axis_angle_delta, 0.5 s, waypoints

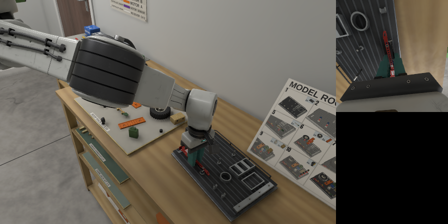R 705 -339 53, 0 0 -100, -99 15 0, 16. Base. Camera 270 -661 649, 55 58 -60, 74 -67 3

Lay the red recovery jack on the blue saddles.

position: 0.0 0.1 -1.2; gripper: 0.8
base: 0.0 0.0 0.0
